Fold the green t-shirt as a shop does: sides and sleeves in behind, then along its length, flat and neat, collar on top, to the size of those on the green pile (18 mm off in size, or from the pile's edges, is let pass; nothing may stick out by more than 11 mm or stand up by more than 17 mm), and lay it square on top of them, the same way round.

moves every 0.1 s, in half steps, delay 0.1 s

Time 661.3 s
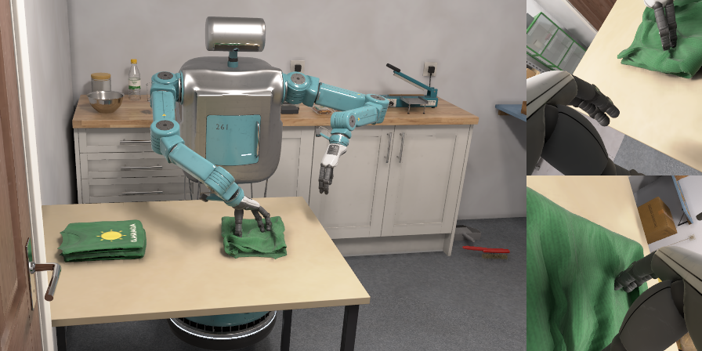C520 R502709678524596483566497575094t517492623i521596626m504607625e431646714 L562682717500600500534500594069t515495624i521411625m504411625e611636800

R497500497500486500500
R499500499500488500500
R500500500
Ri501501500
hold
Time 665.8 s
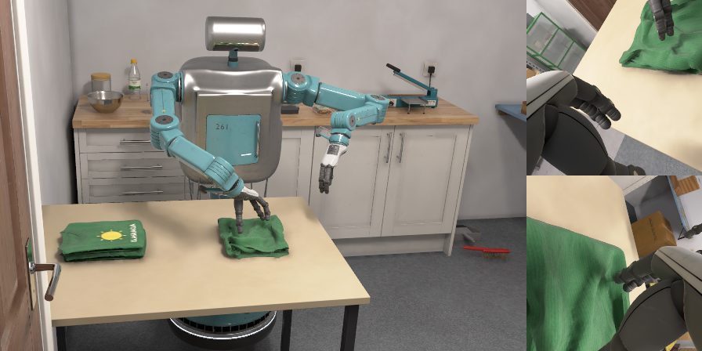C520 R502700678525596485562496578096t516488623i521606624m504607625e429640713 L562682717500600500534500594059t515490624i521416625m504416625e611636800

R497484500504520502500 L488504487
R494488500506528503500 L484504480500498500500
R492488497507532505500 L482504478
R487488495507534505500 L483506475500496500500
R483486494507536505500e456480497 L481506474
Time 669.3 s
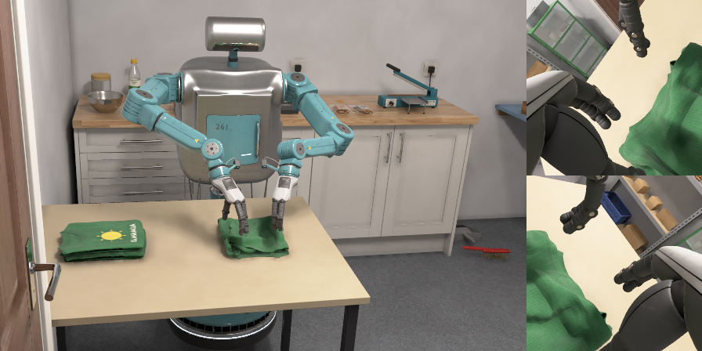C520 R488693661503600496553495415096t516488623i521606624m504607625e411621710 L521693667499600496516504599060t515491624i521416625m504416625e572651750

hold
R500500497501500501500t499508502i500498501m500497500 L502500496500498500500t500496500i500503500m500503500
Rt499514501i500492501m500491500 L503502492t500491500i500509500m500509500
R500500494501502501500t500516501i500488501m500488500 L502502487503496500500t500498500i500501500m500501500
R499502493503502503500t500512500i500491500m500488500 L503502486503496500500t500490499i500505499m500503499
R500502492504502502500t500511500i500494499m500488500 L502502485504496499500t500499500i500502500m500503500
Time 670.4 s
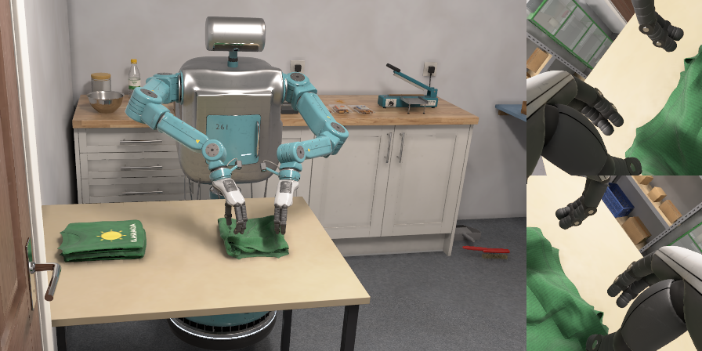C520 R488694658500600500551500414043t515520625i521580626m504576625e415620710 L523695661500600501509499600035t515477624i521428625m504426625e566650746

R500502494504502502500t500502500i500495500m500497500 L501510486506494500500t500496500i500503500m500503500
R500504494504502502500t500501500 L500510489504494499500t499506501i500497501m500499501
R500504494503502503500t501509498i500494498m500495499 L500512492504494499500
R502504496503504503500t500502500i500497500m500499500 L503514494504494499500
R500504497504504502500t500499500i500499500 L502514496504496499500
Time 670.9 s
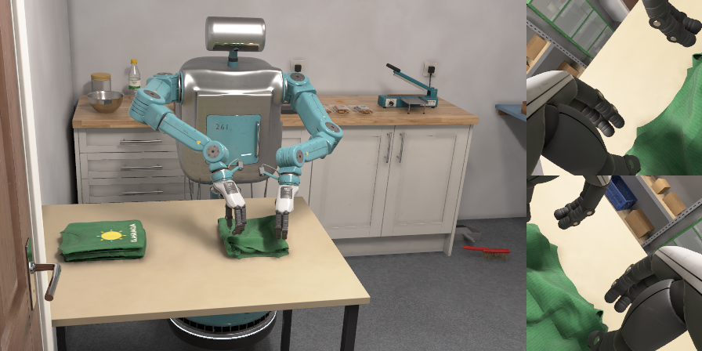C520 R488694656498600503549504413031t516525624i521570625m504571625e417621710 L523698659500600506504494600036t515478625i521428626m504428626e561649744

R499504499504502502500 L501516499503496500500
R499508499 L500518500
R500514500 L499520501
R501520501 L500520500
R501524501 L500520500
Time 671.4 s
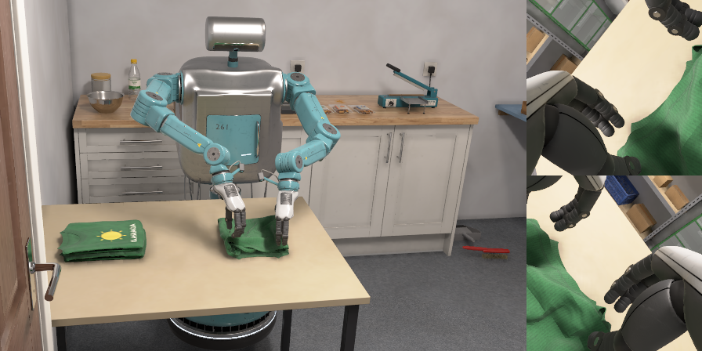C520 R488697656497600505548506412036t515521624i521572625m504572625e418623710 L523703659500600507502493600036t515479625i521428626m504427626e559650744

R500526500 L499520501
R499524501 L499520501
R499522501 L500518503
R500518503 L501514501
R500510500 L501508501
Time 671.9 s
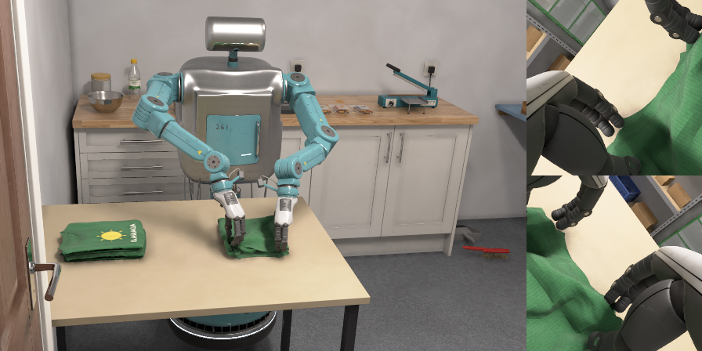C520 R488703657497600505548506412036t515521624i521572625m504572625e419626710 L523707659500600507502493600036t515479625i521428626m504427626e558652744

R500504500
hold
hold
hold
Rt500502500i500497500m500497500 L502498496513500499500t500496500i500504500m500504500
Rt500504500i500495500m500495500 L500498492524500500500t500494500i500506500m500506500
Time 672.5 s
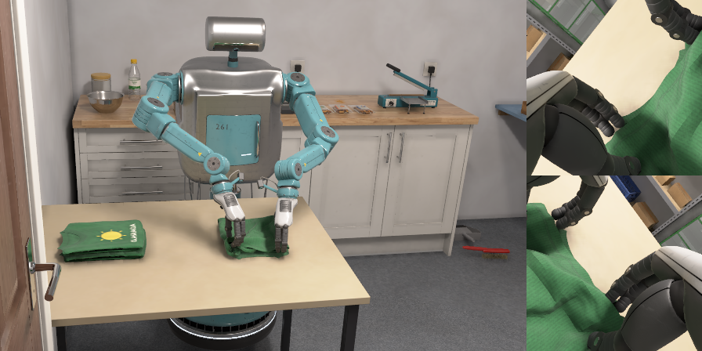C520 R488704657497600505548506412035t515522624i521571625m504571625e419627710 L523708659500599510502490599035t515478625i521428626m504428626e556652744

R499500499501500501500t500504500i500495500m500495500 L498496491527500500500t500494500i500506500m500506500
Rt500504500i500495500m500495500 L496498493524500500500t500494500i500506500m500506500
R501498501504500502500t500504500i500495500m500495500 L497496494520500501500t500495500i500506500m500506500
R500498503504500502500t500504500i500495500m500495500 L500496497513500499500t500495500i500506500m500506500e411448484
R499498501504500502500t500504500i500495500m500495500 L503498503t500495500i500507500m500506500e431464490
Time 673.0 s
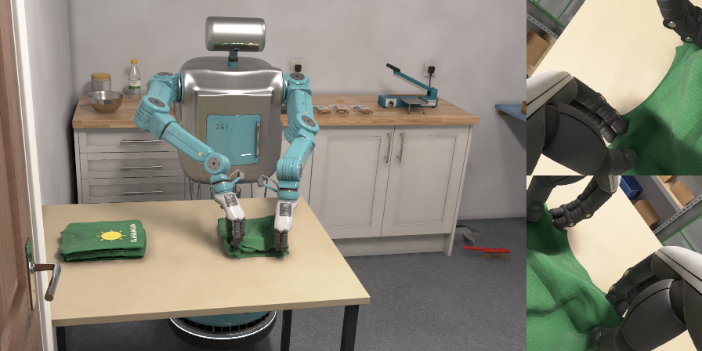C520 R488704657496600508548508413021t515528624i521563625m504563625e420626710 L522707658500596529503471596016t515469625i521438626m504438626e535640737

R499500501504500502500t500504500i500495500m500495500 L503500503501500499500t500495500i500507500m500506500e462480497
R500500503506500503500t500504500i500495500m500495500 L503500503501500499500t500495500i500507500m500506500e487494498
Rt500504500i500494500m500495500 L501504504t500495499i500507499m500506499
R499498501503500503500t500504500i500494500m500495500 L501502504504498499500t500495500i500507499m500506499e506502500
R498498504504500504500t499504500i500494500m500495500 L500500508506500500500t500495500i500506499m500506500e513504502
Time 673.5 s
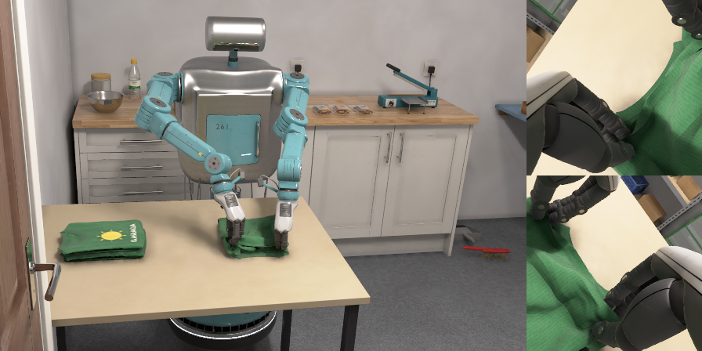C520 R488703658494599511548513413007t516534624i521555626m504556626e421626710 L523707659501595531502468595000t515463625i521448626m505447625e530637737

R498498504506500503500t499504500i500494499m500494500 L501500510506500500500t500495500i500506499m500505500e523510501
R500498503504500502500t500505500i500494499m500494500 L503498506t500492499m500505499e546520506
R497500503504500502500t500505500i500495499m500494500 L501500507497500500500t500492497i499506498m500502498e573530509
R499500501504500502500t500507499 L501502510494500500500t501485494i498510496m500504497e576526511
R500500500506500503500m500497498 L501500510493500501500t502478491i498515494m500506496e560516512
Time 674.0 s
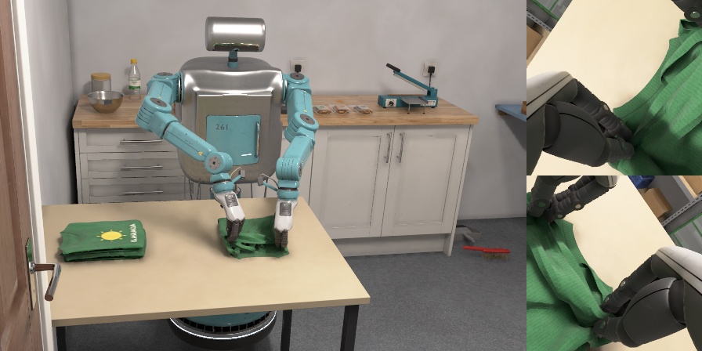C520 R487703658492599515547517414000t515535626i521550626m504549627e422626710 L523707661501595531502469595000t515462625i521449626m504451625e543642738

Rt501515495i499491496m501494496 L498498507493500501500i498515494m500507497
R500500500503500503500t502522492i498487494m501492495 Lt502478492
R500500500506500503500t502523492i498486494m501491496 L500496503497500500500
Rt502522492m500492496
Lt503478492
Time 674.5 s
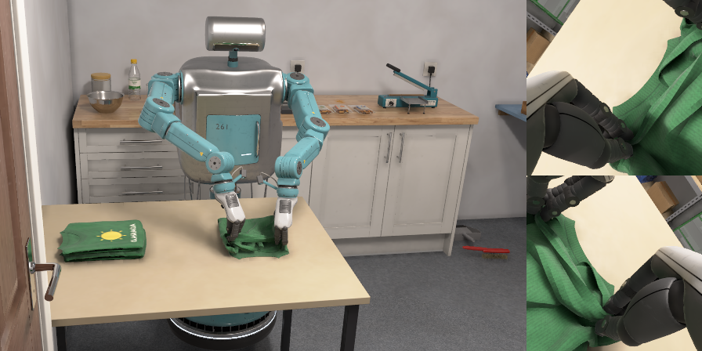C520 R487703659490598519547522414000t514537625i517550625m504547626e424627710 L523706662501596528502472596000t514461625i523451625m503452625e550644739

Ri502485494
hold
Li496514494
hold
Lt502478491
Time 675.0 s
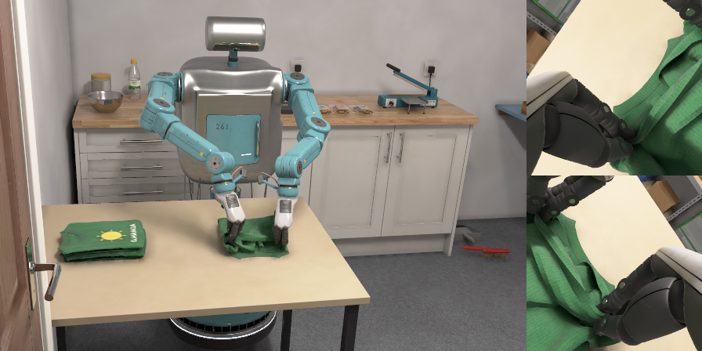C520 R487703659490598519547522414000t516537625i525548625m503546625e424627710 L523706662501596528502472596000t516461625i526452625m503452625e550644739

Li493512495
hold
hold
Li499514494
L501500499
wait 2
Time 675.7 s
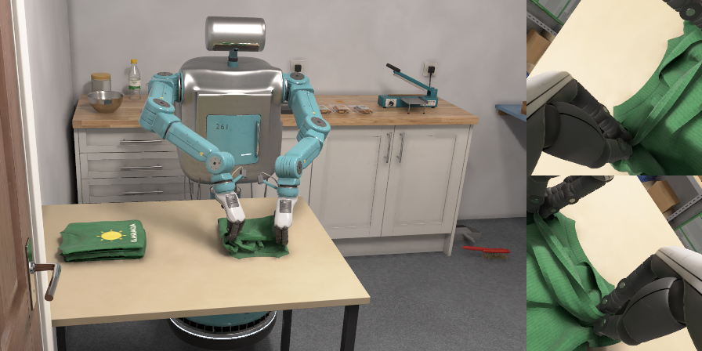C520 R487703659490598519547522414000t516537625i525548625m503546625e424627710 L523706662501596528502472596000t514461625i521451625m503452625e550644739

hold
L500500500
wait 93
L499488501499504501500
R500498500500502500500 L500476503496508501500
R500490503497504500500 L500472506493510501500
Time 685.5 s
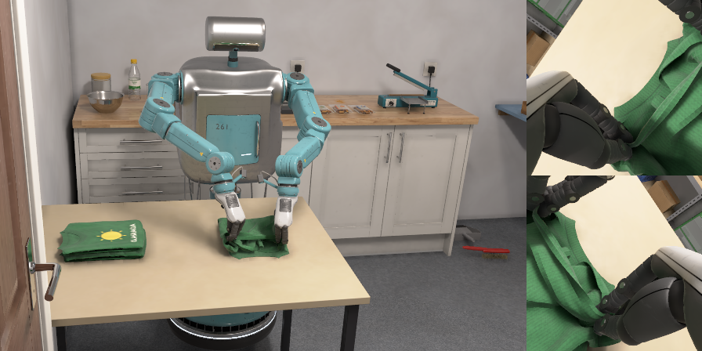C520 R487703659490598519546522414000t516537625i525548625m503546625e424627710 L523704662501596526505474596000t513462625i521453625m503452625e552643740

R500482503496504498500 L500476508493510501500
R498476504 L500476511493512501500
R500474506496502498500e489472500 L498474513492514500500
R500470508494502497500 L498470515490512501500
R500466511494502497500 L497468517490508501500
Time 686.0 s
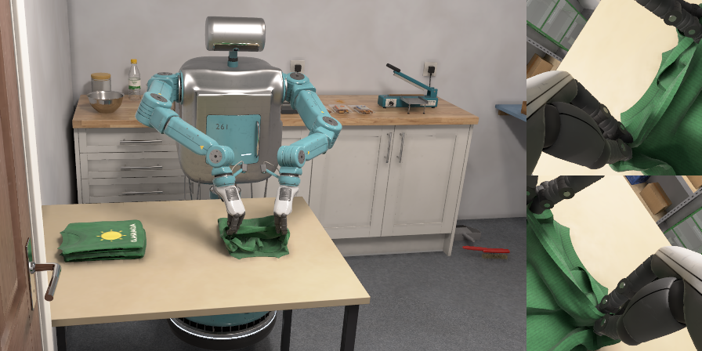C520 R487697660492598515545517412000t516537625i525548625m503546625e421621710 L523697665503598518515481597000t513462625i521453624m503452625e562643742

R497464514494500497500 L498464518491502502500
R497462517493498495500 L498462521489500502500
R495460524492496494500 L498458527489498502500
R495456530490496495500 L494458532489496502500
R493456531490498495500 L493456534490496501500
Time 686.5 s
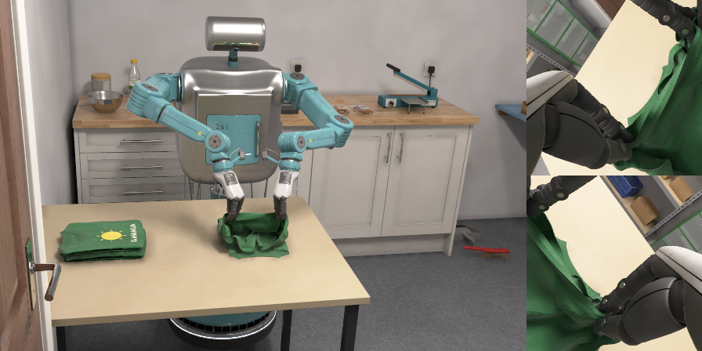C520 R486687665496600508547509412000t516537625i525548625m503546625e413614711 L522687671501600508515492598000t513462625i521453624m503452625e572643747

R493458534490498495500 L493458537490498501500
R493462534490498493500e467468509 L493460537490498501500e532488517
R493464534492498494500e470470509 L494464538491498502500e529490517
R492468535493498495500 L493468537491498502500e525492515
R493470534492498497500 L493472537491498502500
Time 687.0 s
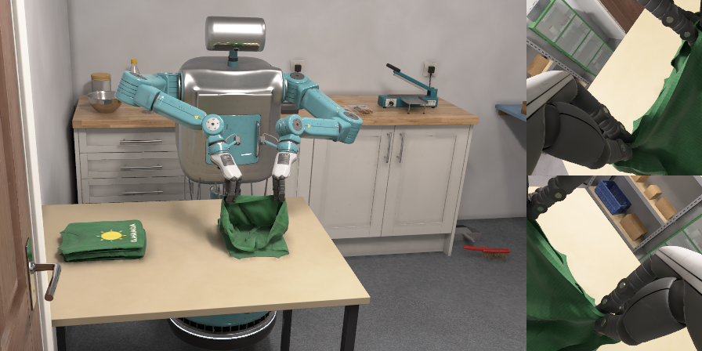C520 R485677673501600500548499412000t516537625i525547625m503546625e405607713 L520677680500600499513501599000t513462625i521453624m503452625e580641751

R493474534492498497500 L492476535493500501500
R494476532493498495500 L494478532493500501500
R492480529494500497500 L493480531493500501500
R492484527494500497500 L495482530494498500500
R495486524 L495486524494498500500t504476491
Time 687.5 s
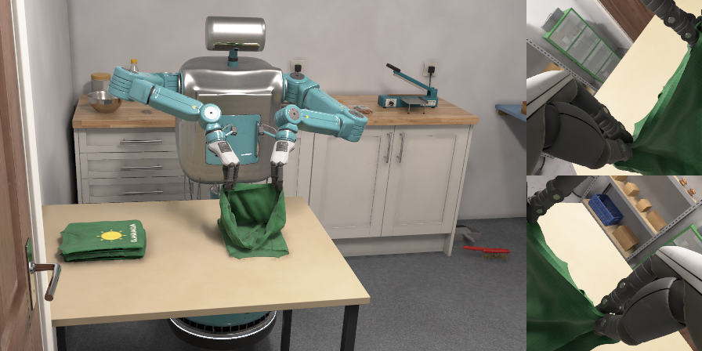C520 R483671681504600493549492413000t516537625i525547625m503546625e399604715 L518671688499600492513508599000t513462625i521453624m503452625e584640754

R496488520497498497500 L496490520
hold
L498498504
hold
hold
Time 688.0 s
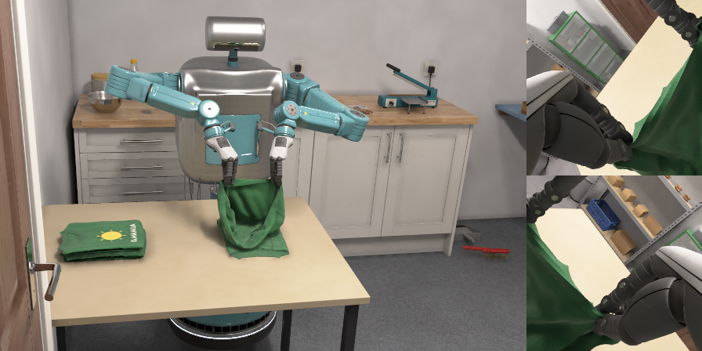C520 R483670683505599491550490414000t516537625i525547625m503546625e397604716 L518670691499600491512509599000t513462625i521453624m503452625e585640754

hold
hold
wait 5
R497494511497500500500 L498494510496500501500
R496488523494500497500 L495488521493500501500
R493482534493500495500 L494482532493500501500
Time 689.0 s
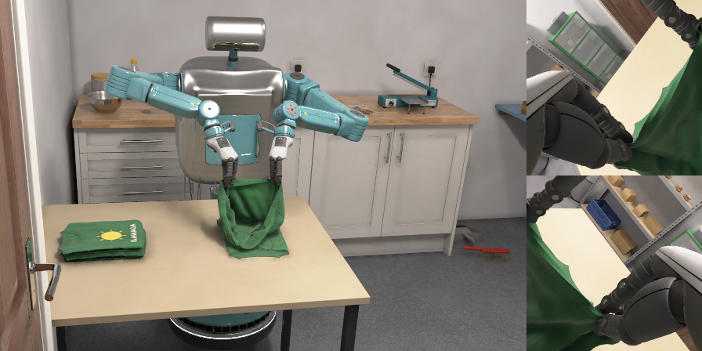C520 R482669685505599490549489414000t515537625i525547625m503546625e396604716 L518669692498599489512511599000t513462625i521453624m503452625e585640755

R491480538493500495500e484490506 L493480539492500500500
R490478539492500494500e483486511 L493478542490500501500
R491478541490500495500 L491478541490500501500
R492482535493500495500 L493482534493500501500e510492505
R493484528494500497500 L495484527493500501500
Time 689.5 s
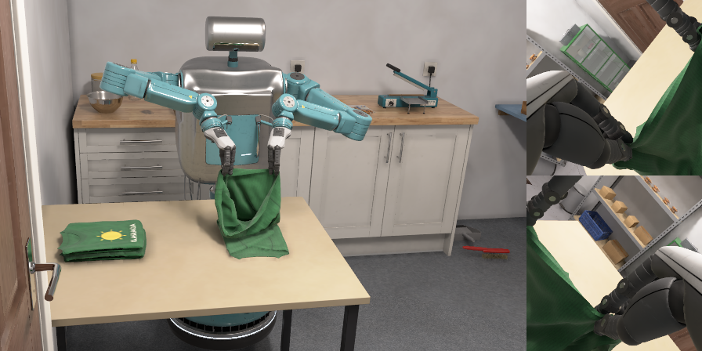C520 R481664695510598483549480415000t515537625i524547625m503546625e392601718 L516664702498598481512520597000t513462625i521453624m503452625e588639757

L498492515
R500498506
hold
hold
L499500501
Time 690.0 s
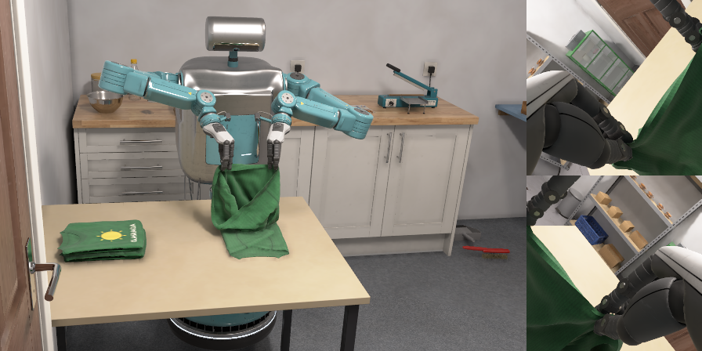C520 R480662697511598481549478415000t515537625i524547625m503546625e392601718 L515662704497598478512522597000t513462625i521453624m503452625e589639758

hold
hold
hold
L499500501
hold
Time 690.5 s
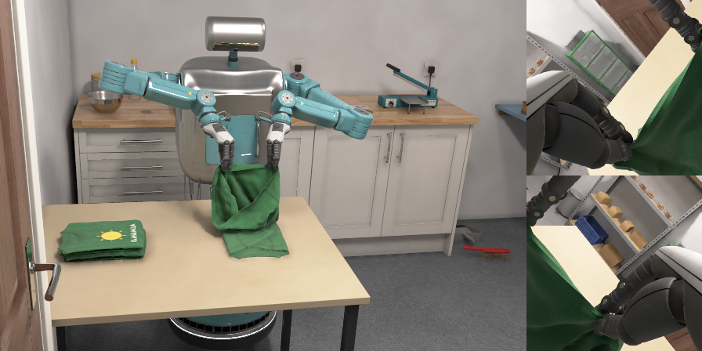C520 R480662697511598481549478415000t515537625i524547625m503546625e392601718 L515662704497598478512522597000t513462625i521453624m503452625e588639757

hold
hold
hold
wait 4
L500500497 B499500500
R500500497 L502500496 B498500500
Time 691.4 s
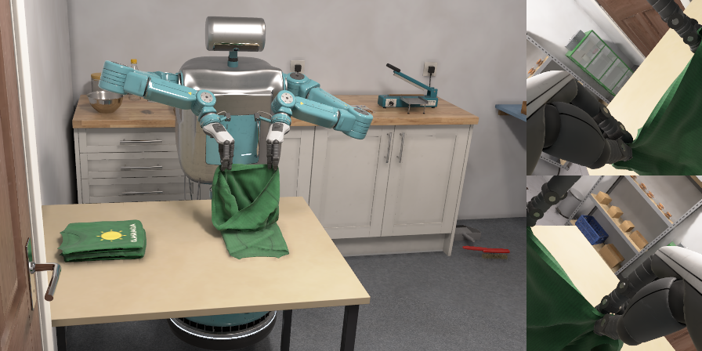C520 R480662697511598481549478415000t515537625i524547625m503546625e392601719 L515662704497598478512522597000t513462625i521453624m503452625e588639758

R500500494 L500500494 B497500500
R500500492 L502500493 B496500500
R503500489 L502500490 B495500500
R503500489 L503500489 B494500500
R503500486 L503500486 B493500500
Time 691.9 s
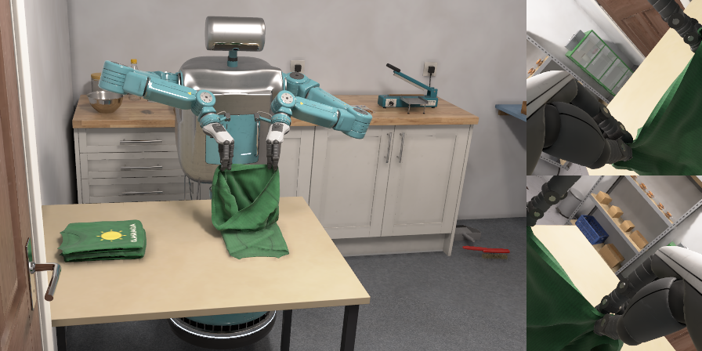C520 R480662697511598481549478415000t515537625i524547625m503546625e392601721 L515662704497598479512522597000t513462625i521453624m503452625e588639760

R502500485 L502500485 B493500500
R503498483 L503500483 B492500500
R504500480 L504500480 B490500500
R505500479 L505500479 B489501500
R505500479 L505498479 B489501500
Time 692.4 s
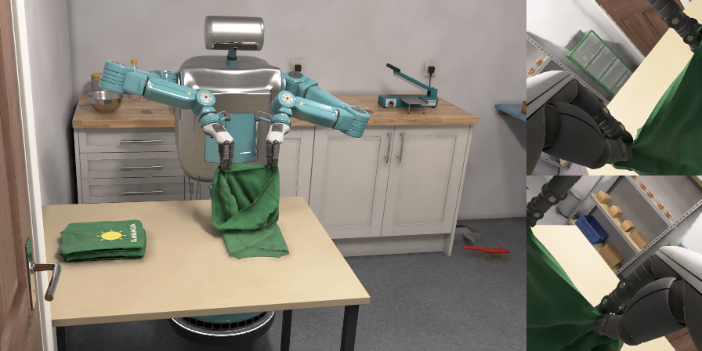C520 R480662697511598481549479415000t515537625i524547625m503546625e391602725 L515662704497598479512522597000t513462625i521453624m503452625e586639764

R507500475 L507500475 B488500500
R505500473e507496499 L505500473 B488500500
R504498472 L505500473 B487500500
R505498470 L507498472 B486500500
R505502470 L507500469 B485500500
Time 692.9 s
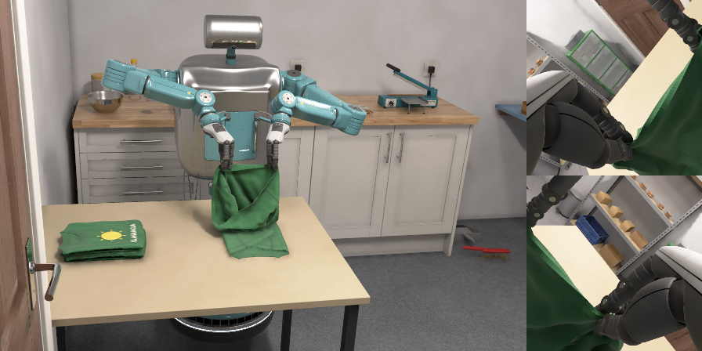C520 R480662697511598481549479415000t515537625i524547625m503546625e391602731 L515662704497598479512522597000t513462625i521453624m503452625e584639770

R505500470 L504498469 B485500500
R507500469 L506500468 B484500500
R507500466 L508500468 B484501500
R507500466 L508500468 B484501500
R507498466e513498496 L507500466 B484500500
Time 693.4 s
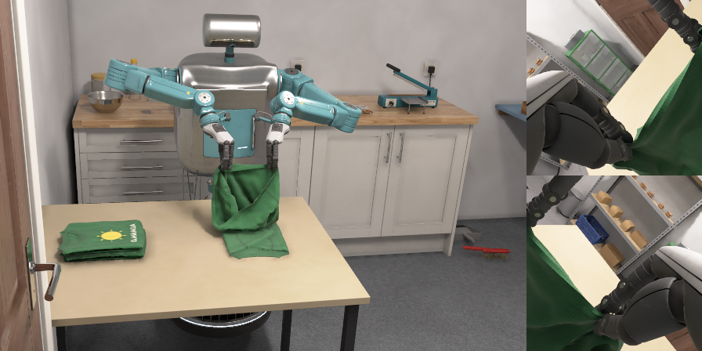C520 R480662697511598481549479415000t515537625i524547625m503546625e392603739 L515662705497598479512521597000t513462625i521453624m503452625e580638776

R506500465e514496498 L506500465 B483500500
R506500465 L506498465 B483500500
R508498465 L508498465e492490491 B483500500
R508498465 L508500465 B483500500
R507500463 L508502465 B483501500
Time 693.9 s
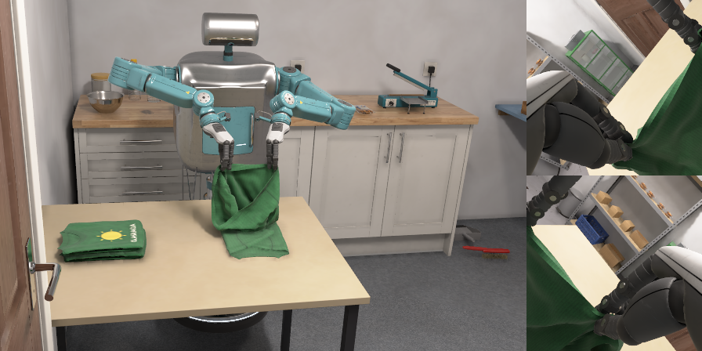C520 R480662697511598481549479415000t515537625i524547625m503546625e394603747 L515662704497598479512522597000t513462625i521453624m503452625e576637783

R506500465 L507500466 B483501500
R507500466 L508500465 B483500500
R507500466 L507500466 B483500500
R506500465 L507500466 B483500500
R507500466 L507500466 B484500500
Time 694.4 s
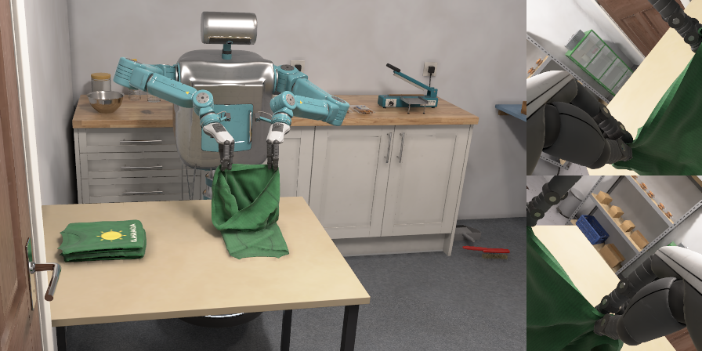C520 R480662697511598481549479415000t515537625i524547625m503546625e396605754 L515662705497598479512521597000t513462625i521453624m503452625e570636789

R507500469 L508500468 B485500500
R506500468e519502496 L506500468 B485501500
R507500469e521500497 L505498470 B485501500
R507498472e521500497 L507498472 B486500500
R505500473 L505500473 B486500500
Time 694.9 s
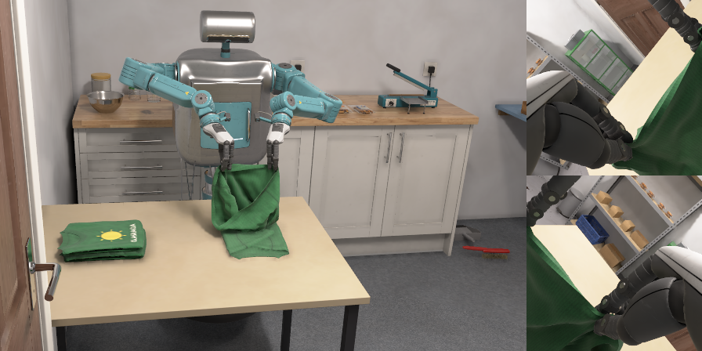C520 R480662697511598481549479415000t515537625i524547625m503546625e400605761 L515662705497598479512522597000t513462625i521453624m503452625e564635795

R504500472 L504502472 B487500500
R505500476 L504500475 B488500500
R507498478 L507500478 B489500500
R504500477 L505500479 B489500500
R504500480 L505500479 B490500500
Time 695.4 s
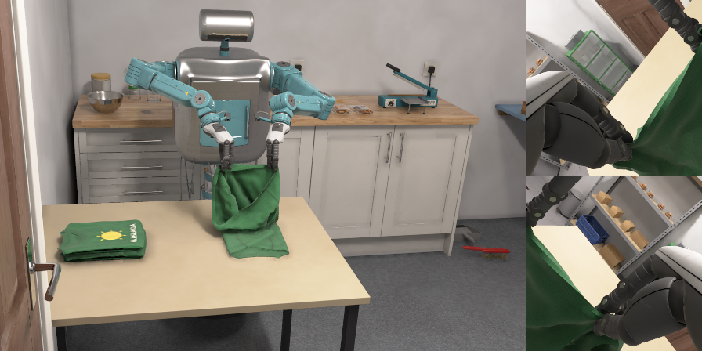C520 R480662697511598481549479415000t515537625i524547625m503546625e403607767 L515662705497598479512522597000t513462625i521453624m503452625e559634799

R503500483 L505500482 B491500500
R503500483 L503500483 B492501500
R503500483 L503500486 B493501500
R505500487 L502498487 B494500500
R502500490 L502500490 B495500500
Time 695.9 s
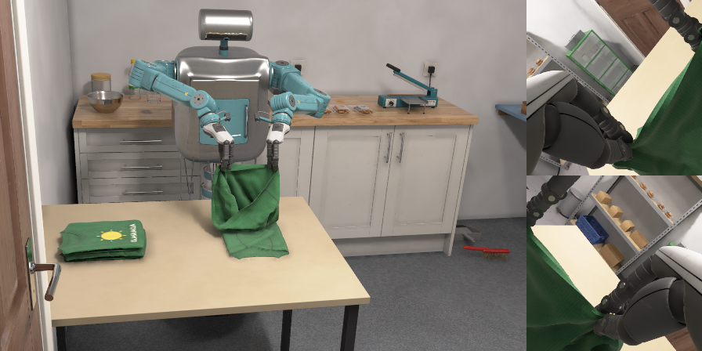C520 R480662698511598481549479415000t515537625i524547625m503546625e405609771 L515662705497598479512522597000t513462625i521453624m503452625e555633801

R500500492 L500500492 B496500500
R502500493 L502500493
R502500496 L502500496 B498500500
hold
hold
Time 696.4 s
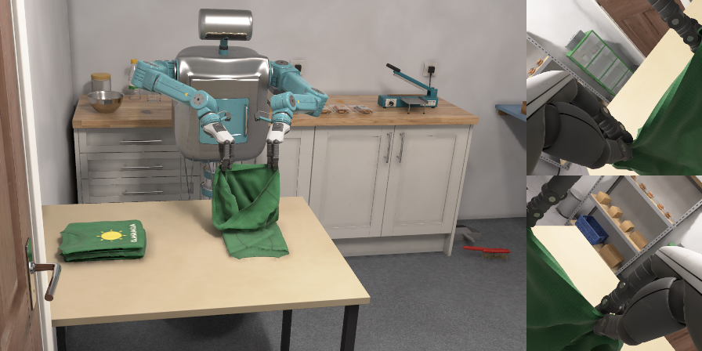C520 R480662697511598481549478415000t515537625i524547625m503546625e406610772 L515662704497598478512522597000t513462625i521453624m503452625e553632802

hold
hold
L500500500
hold
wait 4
R498500510499500499500 L498500510
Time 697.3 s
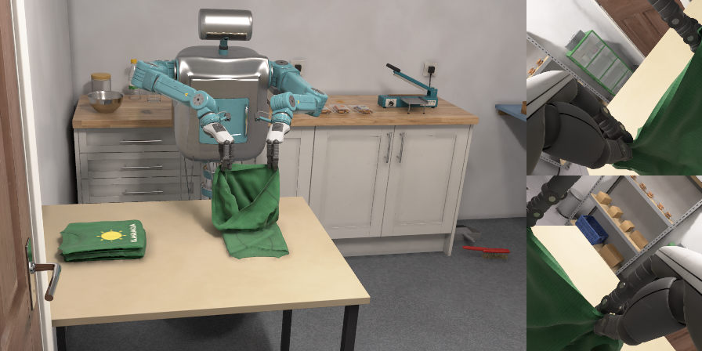C520 R480662697511598481549478415000t515537625i524547625m503546625e406610772 L515662705497598478512522597000t513462625i521453624m503452625e553632802

R495500521 L498500521497500500500
R493500531496500498500 L497500530494500500500
R493500534494500497500 L494500535494500500500
R494502538494500497500 L493504539496500501500
R493504542496500496500 L493504542494500503500
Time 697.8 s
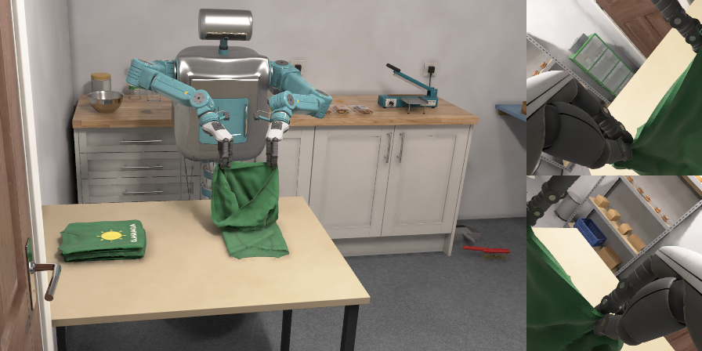C520 R479662704512597478548475416000t515537625i524547625m503546625e399608773 L514662711497597475512525596000t513462625i521453624m503452625e560636806

R491506546494500497500e463494507 L493504545493500501500
R488506549494502497500 L491506549493500501500
R488506552494502497500 L490506551493500501500
R489508553493500495500 L489510553492500500500
R491514555492498494500 L488514555490500501500e530520529
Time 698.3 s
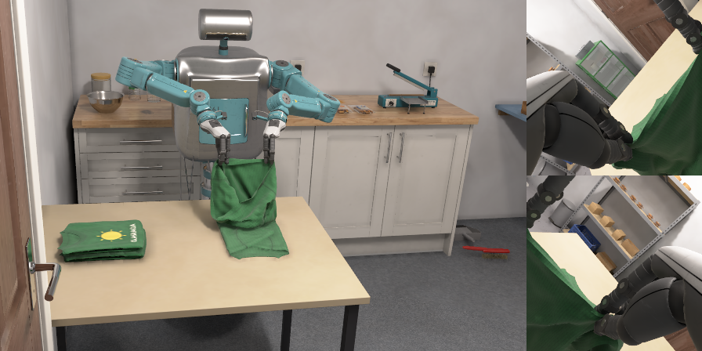C520 R476663716515595473547469417000t515537625i524547625m503546625e389609774 L512663723496595468511532594000t513462625i521453624m503452625e569641813

R489522556492500494500 L489522556490500501500
R488528555492500494500 L489528556490502501500
R488532555492500497500e474526505 L488530555490502501500
R488534555492500497500e481528504 L488534552491500502500
R488534552493500495500e484532504 L490536551491500502500
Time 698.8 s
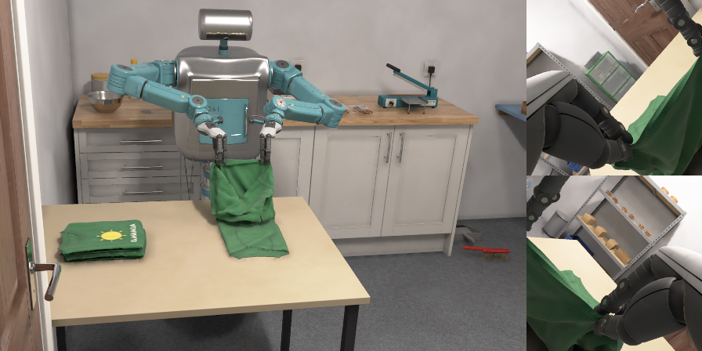C520 R474669730520592465545460420000t515537625i524547625m503546625e382616775 L509669737495591460512541591000t513462625i521453624m503452625e575649821

R488538546493500495500e484538504 L491538546492500500500
R491536544493500495500e490538504 L491536544492500500500
R493538542493500495500e494536503 L491536541493500501500
R491538538494500497500 L493538539493500501500
R493538534494500497500 L492538535494500500500
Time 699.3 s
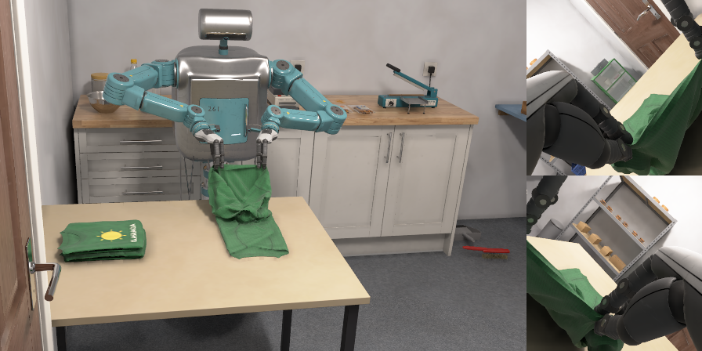C520 R471679742524588459543453423000t515537625i524547625m503546625e380626776 L507679749494588453511547587000t513462625i521453624m503452625e577658829

R493534531494500497500 L493536531496500501500
R495532527 L495534527496500501500
R495530524496500498500 L496530523496500501500
R496528520 L496526520497500500500
R495524515497500497500 L497522517497500500500
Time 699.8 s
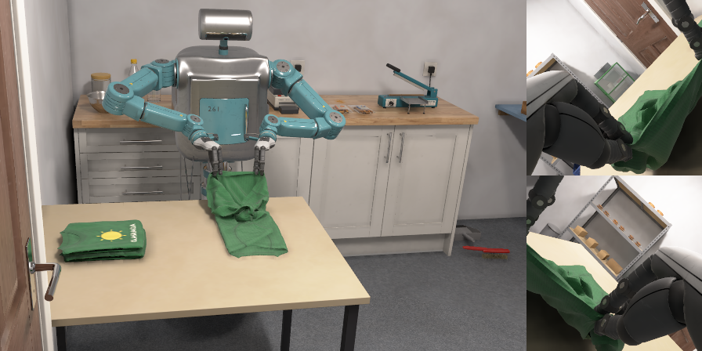C520 R470687749525586455542449425000t515537625i524547625m503546625e379634778 L505687756494586449510551585000t513462625i521453624m503452625e577664835

L497514508
R500504503
hold
hold
hold
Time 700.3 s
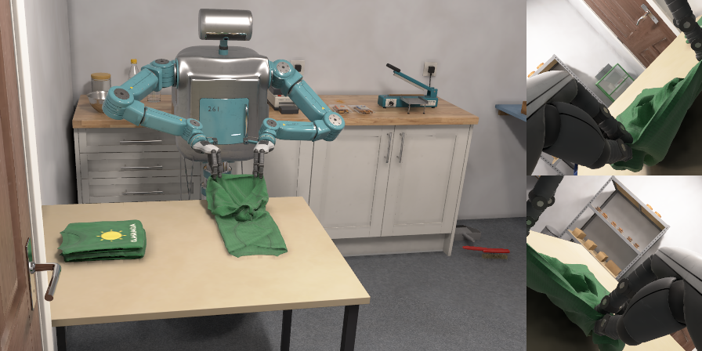C520 R470690750526585455542448426000t515537625i524547625m503546625e379636778 L505690757494585448510552585000t513462625i521453624m503452625e577665836

hold
hold
L501500499
hold
hold
L501500499
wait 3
R497510506497500500500 L498508507497500500500
R497518511 L498518513e501506510
R497528517496500498500e503520503 L495528518496500501500
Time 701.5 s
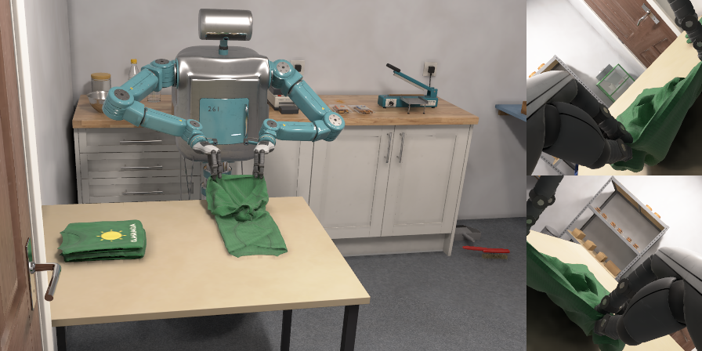C520 R469691752526585454542447426000t515537625i524547625m503546625e379638778 L505691758494585447510553584000t513462625i521453624m503452625e577666838

R496534520494498497500e504526504 L496534520494500500500
R496542523e504534507 L496542523494500500500
R495546524497500497500e505536509 L496546523496500501500
R496546520497500497500e507534510 L496546520496500501500
R497544517496500498500e507532510 L497544517
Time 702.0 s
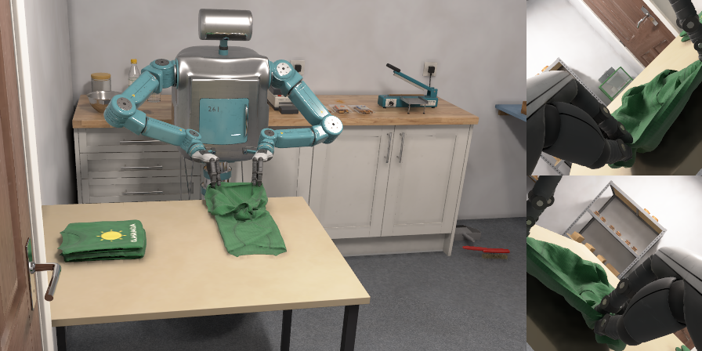C520 R468702757528582451541443428000t515537625i524547625m503546625e381646780 L504702763493582444510557582000t513462625i521453624m503452625e576671844

R497536514e507528507 L497538514497500500500
R497530511499500499500e505520506 L497530511
Re503512503 L498516507
hold
R500500500
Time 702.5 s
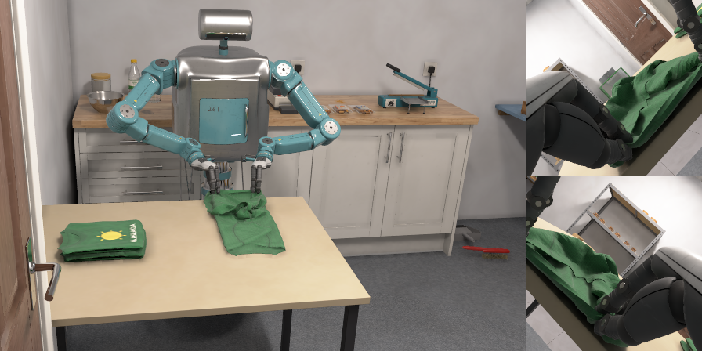C520 R468708759529581450540442429000t515537625i524547625m503546625e382650781 L503708766493582443510558581000t513462625i521453624m503452625e575674847

hold
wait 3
Rt502519493i495491496m501498498 Lt504480493i499508496m501503498
Rt501504497i497503500m500510501 Lt503495497i500494501m501491500
Rt500488499i498520501m500525502 Lt503512499i500480502m500477502
Rt502482500i500526501m500527502 Lt503519499i500476501m500475501
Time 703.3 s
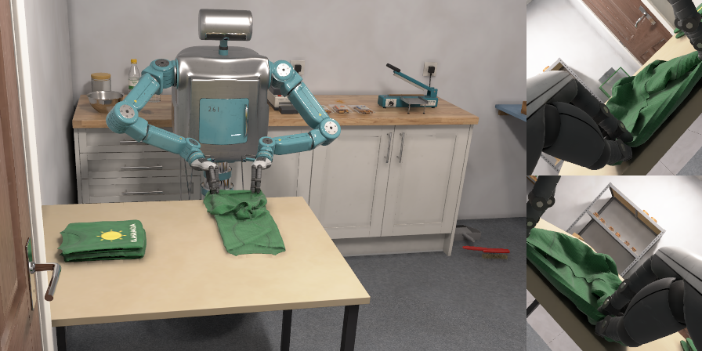C520 R468708759529581450540442429004t514536624i521552626m503557626e381650781 L504708766493582443510558581003t514463624i521446626m504443625e575674846

Rt501482500m501517499 Lt502520500i500478499m500483500
Rt500490500i500512499m501507499 Lt500511500i500488499
Rt500497500 Lt500503500
Rm500501500 Li500499500
hold
